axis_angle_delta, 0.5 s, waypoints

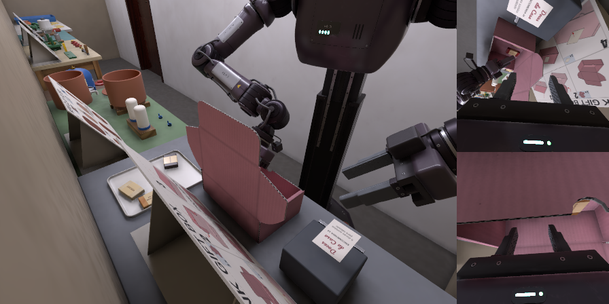R 504 -103 64, 68 -20 -71, 27 96 0, 56. L 561 170 237, 14 -68 -72, 98 21 -1, 60. Base. Camera 900 181 510, -65 -49 -59, -59 81 -2

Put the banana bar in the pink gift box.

right position: -3.5 -5.6 6.7; rotation: -0.06 -0.13 -0.99 7.4; gripper: 8.1
left position: 0.0 0.0 0.0; rotation: -0.20 -0.94 -0.27 0.6
base: 0.0 0.0 0.0
